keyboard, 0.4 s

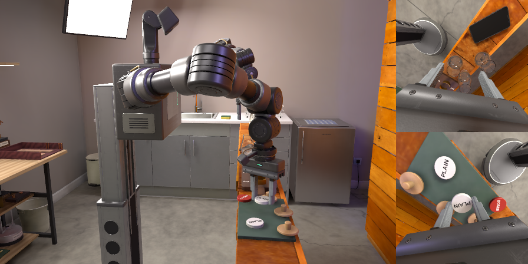R 187 374 877, 1 100 0, -76 0 65, 45. L 242 233 1536, 0 100 0, 96 0 29, 82. Base. Camera 1431, 0 19 98, 100 1 0

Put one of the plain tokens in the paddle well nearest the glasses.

R> d13 r6 w92 q6 x10
